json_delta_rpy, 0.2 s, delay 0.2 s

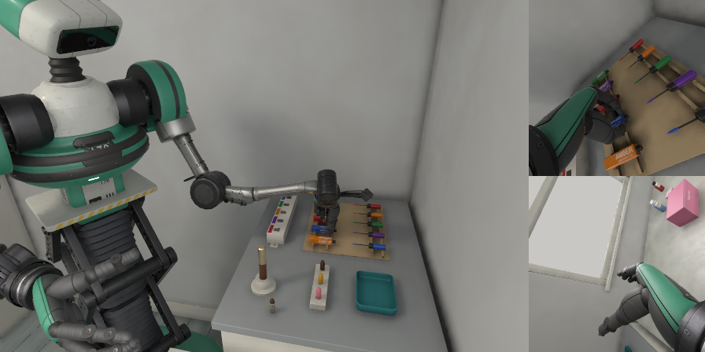R 536 -148 301, 59 79 17, 79 -53 -31, 96, tips 15 -12 123, 21 106 124, 4 106 125, -13 107 122, -28 104 102. L 414 499 26, -3 -2 -100, 50 -86 0, 18, tips 15 -30 124, 24 -63 126, 6 -64 125, -10 -40 66, -22 -39 60. Base. Camera 896 -253 610, -65 64 -42, 72 70 -4

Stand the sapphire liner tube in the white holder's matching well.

{"left": {"position": {"x": 0.0, "y": 0.1, "z": 1.4}, "grip": 0.00, "thumb": {"thumb_x": 0.5, "thumb_y": -1.6, "thumb_z": -1.2}, "index": {"index_x": -0.3, "index_y": -0.9, "index_z": -0.6}, "middle": {"middle_x": 0.0, "middle_y": -1.2, "middle_z": -0.7}}}
